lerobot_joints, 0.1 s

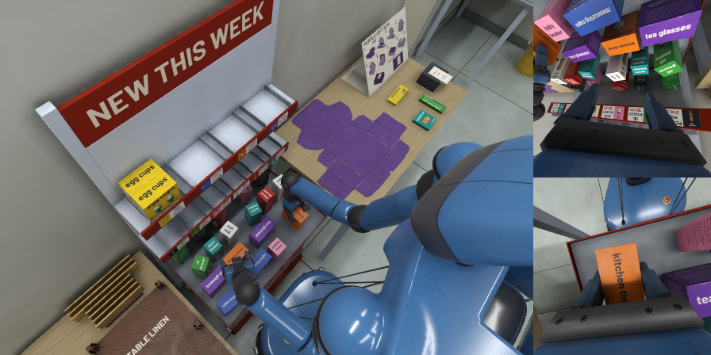R joints -2 10 68 2 -98 5, 407 -198 778, -34 2 -94, 5 100 0, 60. L joints 6 -21 123 25 -68 -38, 432 164 954, 58 -33 -74, 50 87 0, 79. Torso joints 777. Base. Camera 191 387 2160, 28 -40 -87, -74 -67 7
{"right_j1.pos": -2.0, "right_j2.pos": 10.0, "right_j3.pos": 68.2, "right_j4.pos": 1.7, "right_j5.pos": -97.9, "right_j6.pos": 5.0, "right_grip.pos": 64, "left_j1.pos": 6.0, "left_j2.pos": -20.9, "left_j3.pos": 123.3, "left_j4.pos": 25.0, "left_j5.pos": -68.4, "left_j6.pos": -38.1, "left_grip.pos": 84, "t1.pos": 776.8, "forward.pos": 0.0, "left.pos": 0.0, "turn_left.pos": 0.0}

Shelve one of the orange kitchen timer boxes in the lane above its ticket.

{"right_j1.pos": 1.1, "right_j2.pos": 7.1, "right_j3.pos": 72.0, "right_j4.pos": 7.6, "right_j5.pos": -97.4, "right_j6.pos": 22.7, "right_grip.pos": 61, "left_j1.pos": 6.0, "left_j2.pos": -21.0, "left_j3.pos": 123.3, "left_j4.pos": 25.0, "left_j5.pos": -68.4, "left_j6.pos": -38.1, "left_grip.pos": 84, "t1.pos": 776.9, "forward.pos": 0.1, "left.pos": -0.1, "turn_left.pos": 0.0}
